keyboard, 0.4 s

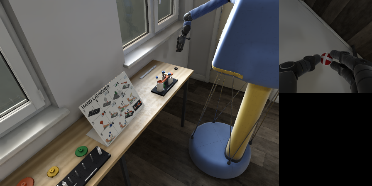R 343 909 1879, -22 93 29, 1 30 -95, 22, tips 0 -23 176, 15 21 178, -15 23 178. Base. Camera 1701, -5 62 78, 100 8 0

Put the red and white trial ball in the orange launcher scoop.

> a44 r69 s75 q10 l2 x14
